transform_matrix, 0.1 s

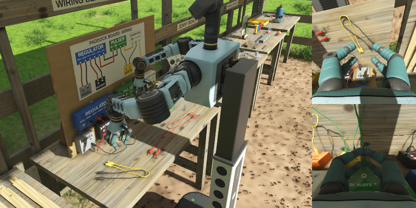R 522 -60 207, 2 0 -100, 0 100 0, 0, tips 19 -9 129, 19 7 129, -19 12 130, -19 -11 130. L 296 402 236, 7 -1 -100, 17 99 0, 35, tips 19 26 131, 19 -26 131, -19 -26 131, -19 26 131. Base. Camera -411 1101 992, 50 -71 -49, -82 -57 -2
right matrix: -1.000 0.002 0.020 0.522 0.002 1.000 0.000 -0.060 -0.020 0.000 -1.000 0.207; gripper: 0.000; thumb: 0.019 -0.009 0.129; index: 0.019 0.007 0.129; middle: -0.019 0.012 0.130; ring: -0.019 -0.011 0.130
left matrix: -0.983 0.169 0.066 0.296 0.169 0.986 -0.008 0.402 -0.066 0.004 -0.998 0.236; gripper: 0.035; thumb: 0.019 0.026 0.131; index: 0.019 -0.026 0.131; middle: -0.019 -0.026 0.131; ring: -0.019 0.026 0.131
base: 0.000 0.000 0.000

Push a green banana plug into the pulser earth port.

right matrix: -1.000 0.011 0.019 0.527 0.011 1.000 -0.001 -0.061 -0.019 -0.001 -1.000 0.207; thumb: 0.019 0.006 0.122; index: 0.019 -0.016 0.115; middle: -0.019 -0.014 0.116; ring: -0.019 0.014 0.116
left matrix: -0.983 0.169 0.066 0.296 0.169 0.986 -0.007 0.402 -0.066 0.004 -0.998 0.236; gripper: 0.036; thumb: 0.019 0.025 0.131
